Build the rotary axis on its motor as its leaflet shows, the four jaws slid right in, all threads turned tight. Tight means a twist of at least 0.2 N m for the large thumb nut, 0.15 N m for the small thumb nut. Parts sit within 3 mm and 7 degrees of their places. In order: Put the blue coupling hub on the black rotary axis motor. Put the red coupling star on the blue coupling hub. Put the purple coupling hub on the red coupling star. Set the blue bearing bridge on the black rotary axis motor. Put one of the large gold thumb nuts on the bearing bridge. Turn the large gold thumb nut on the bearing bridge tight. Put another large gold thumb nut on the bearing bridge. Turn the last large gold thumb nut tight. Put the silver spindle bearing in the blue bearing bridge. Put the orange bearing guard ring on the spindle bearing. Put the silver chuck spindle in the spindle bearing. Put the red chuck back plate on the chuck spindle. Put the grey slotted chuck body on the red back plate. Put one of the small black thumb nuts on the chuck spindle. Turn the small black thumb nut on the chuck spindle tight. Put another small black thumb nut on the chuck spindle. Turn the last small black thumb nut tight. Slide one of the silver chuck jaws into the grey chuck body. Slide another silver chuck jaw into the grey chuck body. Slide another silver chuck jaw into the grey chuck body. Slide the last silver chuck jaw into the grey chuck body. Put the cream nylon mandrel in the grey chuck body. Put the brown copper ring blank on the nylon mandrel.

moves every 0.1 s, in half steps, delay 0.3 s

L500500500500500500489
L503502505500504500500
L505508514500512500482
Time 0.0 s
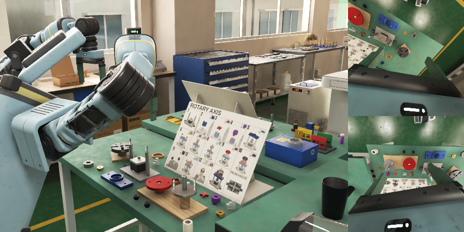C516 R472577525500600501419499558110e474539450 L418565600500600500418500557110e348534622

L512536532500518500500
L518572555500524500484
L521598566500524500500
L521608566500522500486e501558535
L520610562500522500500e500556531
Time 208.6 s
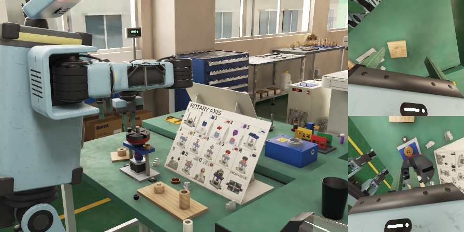C516 R455611591502600500588499548018e503545531 L420610643500600501507499600106e345556660

R500500500500500500504
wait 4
R500500500500546500500
R500500500500592500500e500502500
R500500500500610500500
R500500500498610499500
R500500500498610499500e500504500
R500500500500612500500
R500500500500612500500
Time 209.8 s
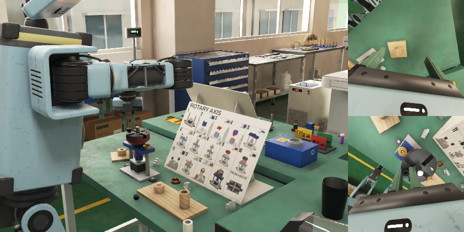C516 R455611591501600500599499486018e503546531 L420610643500600501507499600106e345556660

R502500501498612499500
R502500501498610499500e500504500
R502500501500610500500
R502500501498612499500
R502500499498612499500
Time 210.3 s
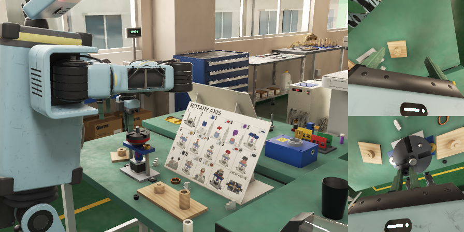C516 R455611591501600499539499408018e503548531 L420610643500600501507499600106e345556660

R502500499498610499500e501506498
R502500499498610499500
R501500498498612499500
R501500498498612499500
R500500500500610500500e499508498
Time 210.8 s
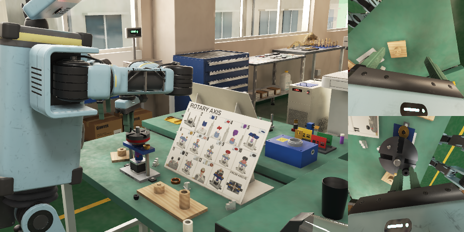C516 R455611591501600500450500413018e503550531 L420610643500600501507499600106e345556660

R500500500500610500500
R500500500500612500500
R500500500500612500500
R500500500499610502500e501510498
R500500500499610502500
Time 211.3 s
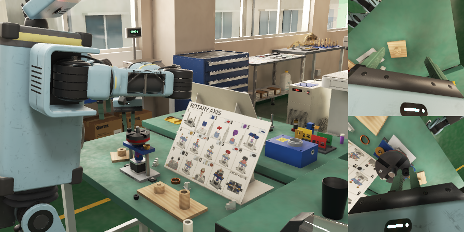C516 R455611591502600500400502508018e502554530 L420610643500600501507499600106e345556660

R500500500500610500500
R500500500500610500500
R500500500500612500500
R500500500500612500500e498512499
R500500500500610500500
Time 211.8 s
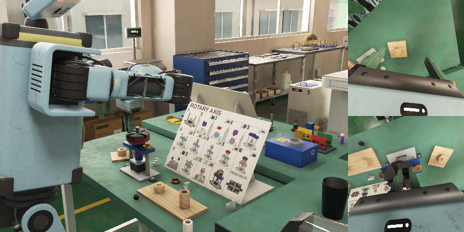C516 R455611591502600500455501589018e502558530 L420610643500600501507499600106e345556660

R499500502500602500500
R499500502500566500500
hold
R500500500499504502500
hold
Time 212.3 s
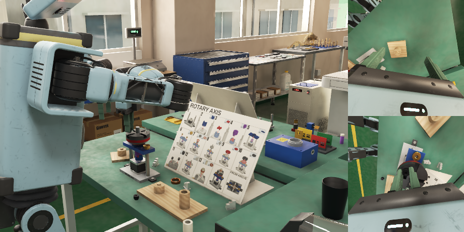C516 R455611591502600500548500588018e501562529 L420610643500600501507499600106e345556660

R500500500500500500500
hold
R500500500500500500510
R500500500500500500507
R500500500500492500500
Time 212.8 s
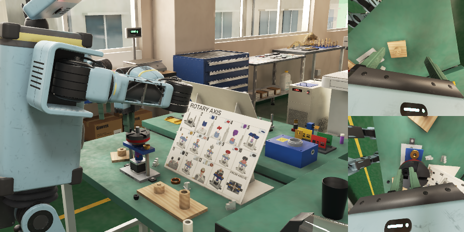C516 R455611591501600500553500585018e501562529 L420610643500600501507499600106e345556660

R500500500500454500500
R500500500500414500500e504480501
R500500500500394500500
R500500500500388500500
R500500500500388500500
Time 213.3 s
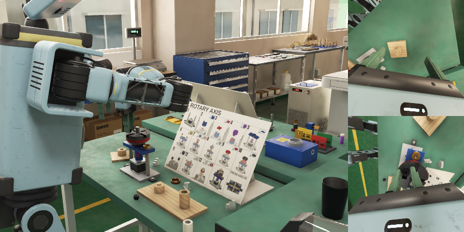C516 R455611591501600500532500595025e501562529 L420610643500600501507499600106e345556660

R500500500500390500500e503480503
R500500500500390500500
R500500500500390500500
R500500500500388500500
R500500500500388500500
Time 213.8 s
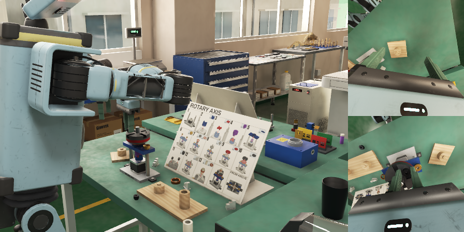C516 R455611591502600499436502577025e502556530 L420610643500600501507499600106e345556660

R500500500500390500500e503482503
R500500500500390500500
R500500500500388500500
R500498500500388500500
R500500500500390500500e500486500
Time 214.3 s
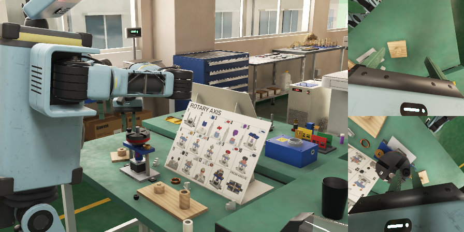C516 R455611591502600499403501474025e502552531 L420610643500600501507499600106e345556660

R500500500500390500500
R500500500500390500500
R498500499499390502500
R500500500499390502500e501488502
R500500500502388501500
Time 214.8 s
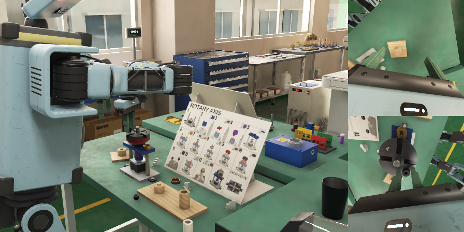C516 R455611591502600499472500404025e502549531 L420610643500600501507499600106e345556660

R500500500502388501500
R500498500500390500500
R500500500500390500500e499488502
R500500500502390501500
R500500500502388501500
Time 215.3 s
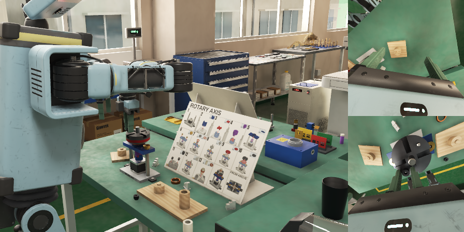C516 R455611591501600499568498427025e503547531 L420610643500600501507499600106e345556660

R500500500500388500500
R500500500500390500500e499490502
R500500500500398500500
R500500500500434500500
hold
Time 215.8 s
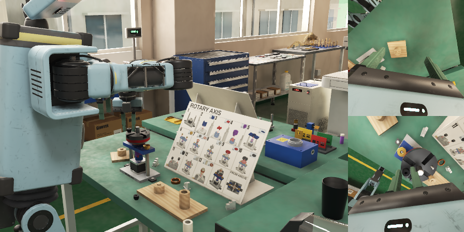C516 R455611591501600499599499510025e502546532 L420610643500600501507499600106e345556660

hold
R500500500500500500487
hold
hold
hold
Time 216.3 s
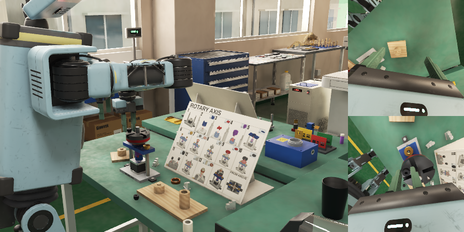C516 R455611591502600499588499548019e502544532 L420610643500600501507499600106e345556660

R500500500500500500492
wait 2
R500500500500546500500
R500500500500592500500
R500500500500610500500e501502498
R500500500500610500500
R500500500500610500500
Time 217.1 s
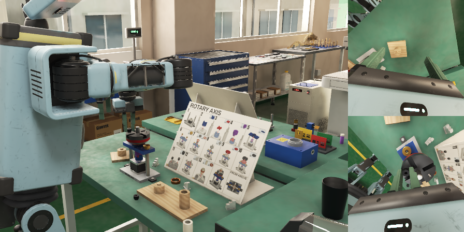C516 R455611591502600499599499517019e502545532 L420610643500600501507499600106e345556660

R500500500500612500500
R500500500500612500500e500504500
R500500500498610499500
R500500500498610499500
R500500500498612499500
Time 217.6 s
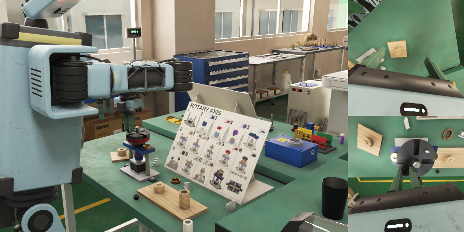C516 R455611591501600500565499424019e503547531 L420610643500600501507499600106e345556660

R502500501500612500500
R502500499500610500500e501504498
R502500499498610499500
R501500498498612499500
R500500500498612499500
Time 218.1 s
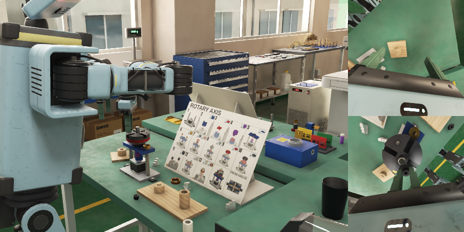C516 R455611591501600500469500405019e503549531 L420610643500600501507499600106e345556660

R500500500498610499500e500508500
R502500501500610500500
R502500499500610500500
R502500499500612500500
R500500500500612500500e499510498
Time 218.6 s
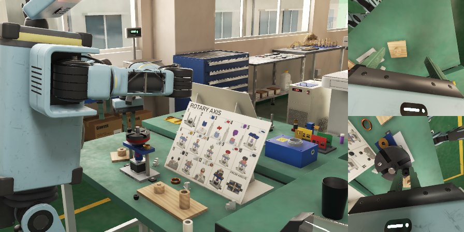C516 R455611591502600500403501477019e502552531 L420610643500600501507499600106e345556660

R500500500500610500500
R500500500500610500500
R500500500499612502500e499514498
R502500501499612502500
R502500501500610500500
